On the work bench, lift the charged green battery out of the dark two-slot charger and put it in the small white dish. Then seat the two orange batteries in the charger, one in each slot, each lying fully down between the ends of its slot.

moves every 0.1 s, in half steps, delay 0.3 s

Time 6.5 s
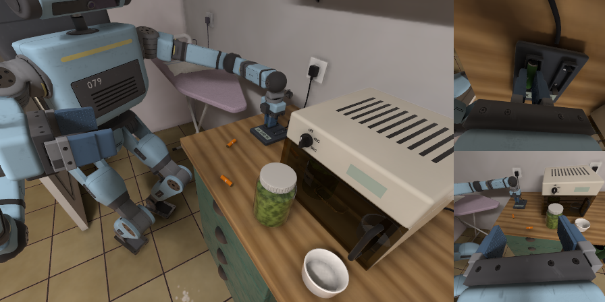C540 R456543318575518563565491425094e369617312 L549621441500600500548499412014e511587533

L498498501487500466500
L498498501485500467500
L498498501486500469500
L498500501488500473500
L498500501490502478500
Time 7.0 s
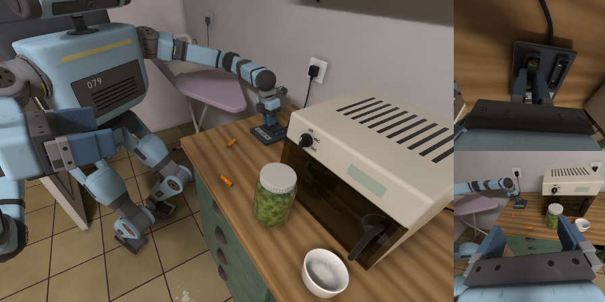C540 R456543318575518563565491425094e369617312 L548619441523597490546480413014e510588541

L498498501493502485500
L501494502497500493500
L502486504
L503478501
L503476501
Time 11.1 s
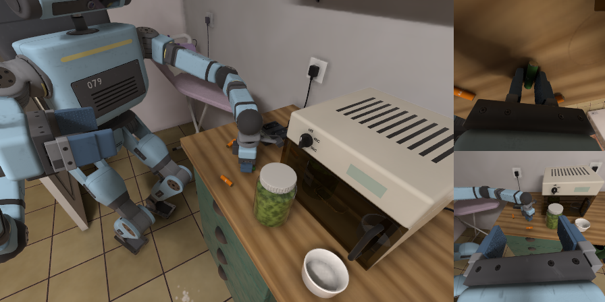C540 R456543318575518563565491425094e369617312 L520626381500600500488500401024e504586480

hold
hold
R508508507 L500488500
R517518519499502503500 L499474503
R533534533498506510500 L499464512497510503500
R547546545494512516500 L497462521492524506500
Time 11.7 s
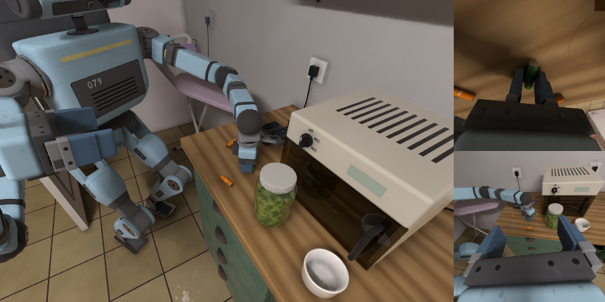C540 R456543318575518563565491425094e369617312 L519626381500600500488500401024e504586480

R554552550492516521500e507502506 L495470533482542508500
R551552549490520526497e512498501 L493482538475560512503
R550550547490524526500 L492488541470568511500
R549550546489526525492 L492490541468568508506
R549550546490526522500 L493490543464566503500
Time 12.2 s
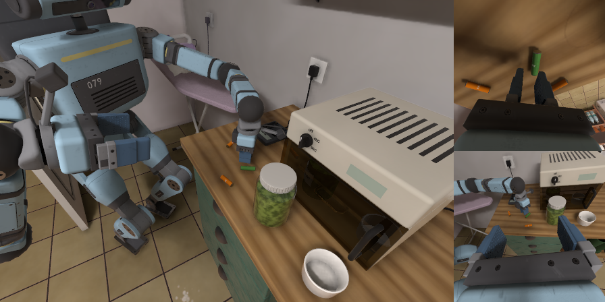C540 R466553328578529556559496420094e370619314 L519617385496600493470492405024e507584487

R550552547491528519491 L491490544463564501503
R555554552491530519500e540504521 L493492543462564498500
R556558556494528516490e549510530 L493492543458562495504
R558560559499522512500e546518538 L493490543455560492500
R559562561504518509490 L493490543454558490504
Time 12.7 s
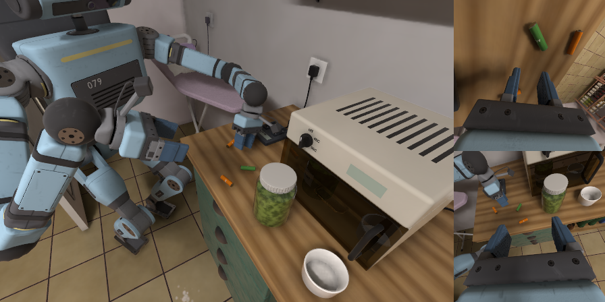C540 R480567341579551533538499408074e376617314 L516614397479593470422465448034e510591507

R559562561506516508500 L495490542452556487500
R559564561507514510491 L495492542450554483500
R556564560505516515500 L493492543449552479500
R553564559501518522497 L494492545449548479500
R548558553498520525500 L492494541457536482500
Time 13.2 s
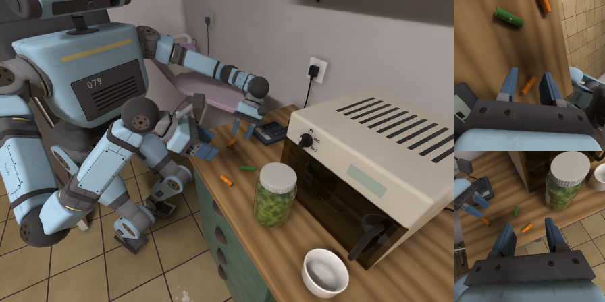C540 R496584357578561516518503402054e389621325 L515612409463578449407466514042e507600526

R544556548495520527500e560492550 L492500535467526486500
R542556544493520527500e556478536 L493506519481514493500
R541554543494520525500e551454510 L494508505494506496500
R535546533494514516500e538454496 L496506500499502498500
R527536521497508508500e524476504
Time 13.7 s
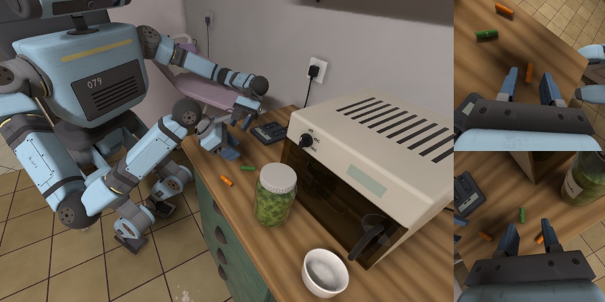C540 R510601373565576504500505400042e404622339 L513610420453561436418497557042e501608540

R519524513
R511516506501500502500
R504508500
hold
hold
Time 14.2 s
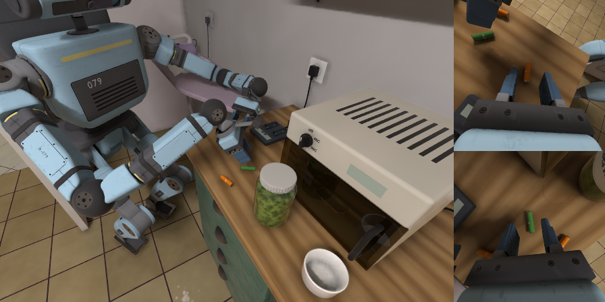C540 R519612381554584493488500401042e413614341 L512611421452559435420500559042e500609542

hold
hold
R511506499500500500493
R521510497500500500481
R529518496
R531526497
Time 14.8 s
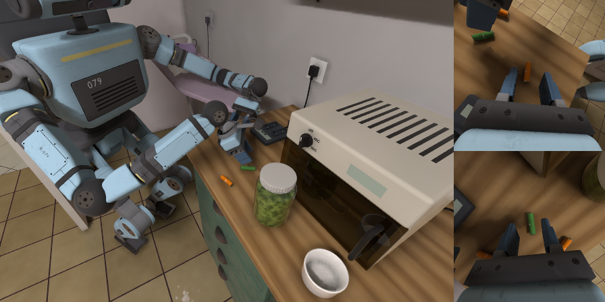C540 R520613381554584494488500401042e413614342 L512611421452560435420500559042e500609542

R523532498
R513532499
R504528498
R500522500
R500514500
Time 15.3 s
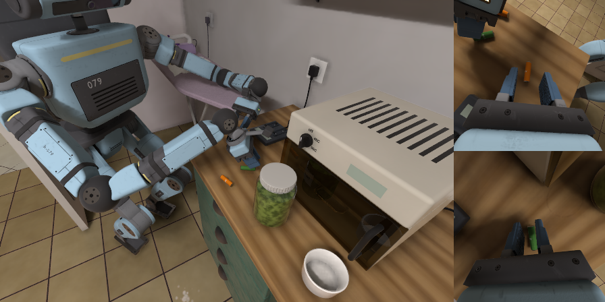C540 R527620380554584494488500401023e416614344 L512611421452560435420500559042e500609542

hold
hold
R500498500500500500477
hold
R500500500
hold
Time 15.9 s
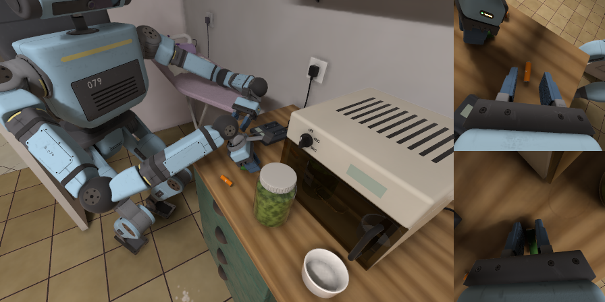C540 R527624380554584494488500401023e415616345 L512611421452560435420500559042e500609542

hold
hold
R500486500
R499468498499500498500
R498442490498500495500
R493420479498502490500
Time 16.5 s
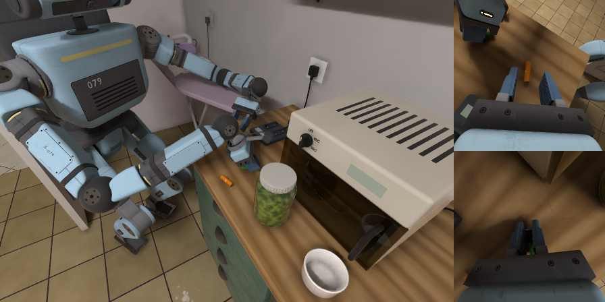C540 R527624380554584494488500401014e415616345 L512611421452560435420500559042e500609542

R488408464494504483500e494480472 L500500500
R483408453492506477500
R478412442492508473500
R476418432492506473500
R472426425494506477500
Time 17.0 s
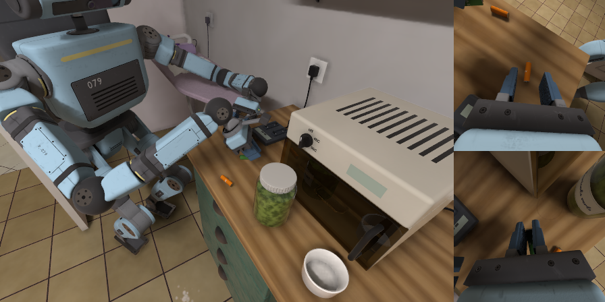C540 R525604374562578490486498401014e415611340 L512611421452560435420500559042e500609542

R472436418496504482500
R475446412499504487500
R477456407
R484468402501502497500
R490478397
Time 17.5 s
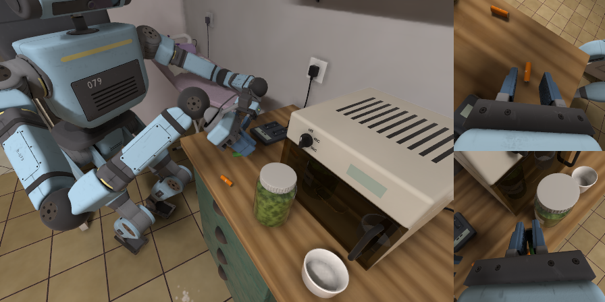C540 R518583354576562482480496402014e406607327 L512611421452560435420500559042e500609542

R503492395502502499500
R514506397502502499500
R530520403502502499500e498496496
R543530412502502499500
R558542425502502499500
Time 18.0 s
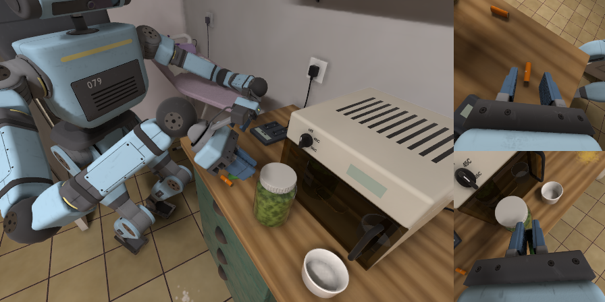C540 R516577326577560481478498402014e397601317 L512611421452560435419500559042e500609542

R567548434501504497500
R573552447
R577554456
R582554467499504498500
R580554477499506498500
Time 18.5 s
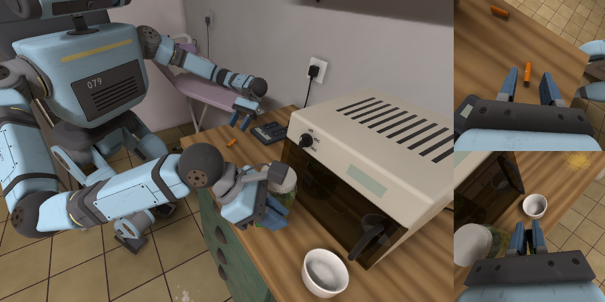C540 R530588304578560481476500403014e401599318 L512611421452560435419500559042e500609542

R565546488499504498500
R548534494
R530522497
R516512501
hold
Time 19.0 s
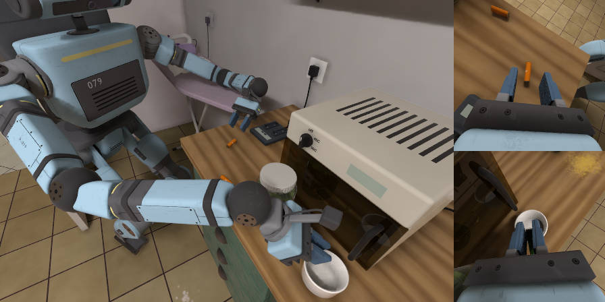C540 R550602296578559479474500404014e417592330 L512611421452560435420500559042e500609541

hold
hold
R501500502
hold
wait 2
R512502497
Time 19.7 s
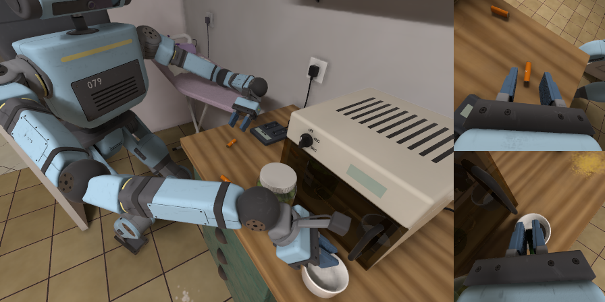C540 R553604296578559479474500404014e422589334 L512611421452560435420500559042e500609542

R526508495
R527518496
R520528495
R511534495
R504534498
R500534500
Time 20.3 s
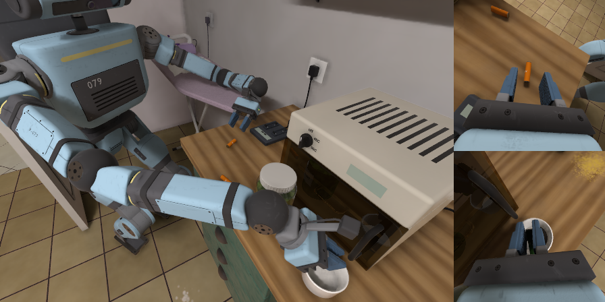C540 R557606295578559479474500404014e427584339 L512611421452560435420500559042e500609541

R499532498
R500528500
R499522503500500500510
R498512501500500500505
R499504498
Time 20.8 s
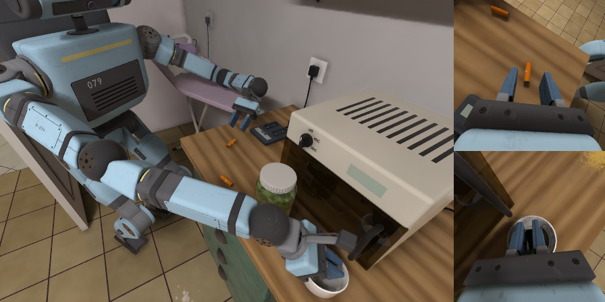C540 R559615294578559479474500404014e431582344 L512611421452560435419500559042e500609542

hold
hold
R500500500
hold
hold
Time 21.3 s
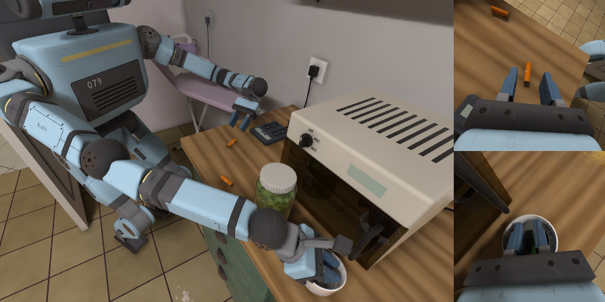C540 R558618295578559479474500404019e431582345 L512611421452560435420500559042e500609542

R500486500 L491504491500500500495
R500470500 L483510477500500500486
R497456499 L477518469
R490448498498502501500 L475524470
R471452494497508503500 L479534474
R451464494495516504516e439556438 L488542483
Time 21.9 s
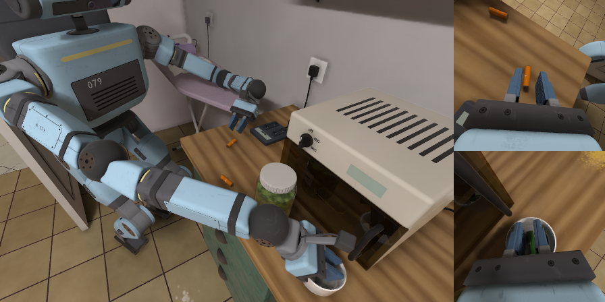C540 R558614295578559479474500404019e430582343 L509613418453560435419500559028e500610540

R520516506500498500500e514490516 L511504506499500503500
L510502507
R529512515
L498508501
R506502504
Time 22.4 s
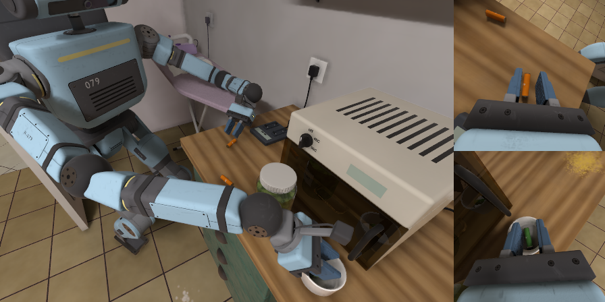C540 R556608294577559477472500404035e424586336 L507614414453560435419501559028e500612537

L504502505
R504502500 Le507486506
R507502506 Le510478508
Le510478507
L497498497
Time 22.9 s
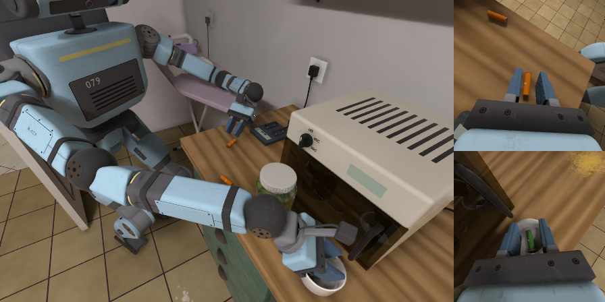C540 R556608294577559477472499404035e427584338 L507614414453560435419501559028e500611537

hold
hold
hold
hold
Le513470509
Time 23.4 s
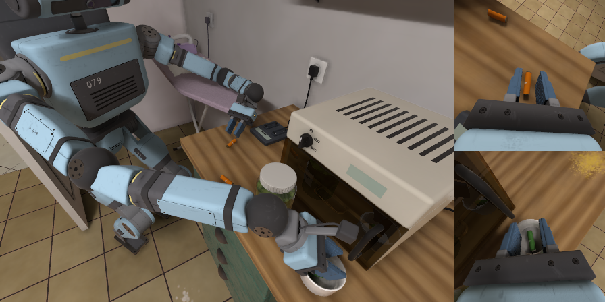C540 R557608294577559477472499404035e427584338 L508614415453560435419501559028e502608539

L500500500e525442517
Le525436517
R500500500 Le522440514
Le522436510
Le520436506
